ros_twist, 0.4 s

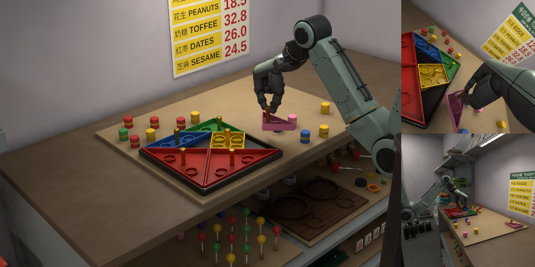R 416 291 117, 1 0 -100, 81 59 1, 2, tips 20 40 148, 22 70 150, 8 54 78, -13 51 69. Base. Camera -898 451 726, 89 2 -46, 0 -100 -4

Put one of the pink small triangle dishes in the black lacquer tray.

twist: {linear: {x: -0.094, y: 0.105, z: -0.033}, angular: {x: -0.03, y: 0.01, z: -0.01}}
gripper: {position: 0.000}
thumb: {thumb_x: 0.000, thumb_y: 0.000, thumb_z: 0.000}
index: {index_x: 0.000, index_y: 0.000, index_z: 0.000}
middle: {middle_x: 0.000, middle_y: 0.000, middle_z: 0.000}
ring: {ring_x: 0.000, ring_y: 0.000, ring_z: 0.000}
cmd_vel: {linear: {x: 0.000, y: 0.000}, angular: {z: 0.000}}
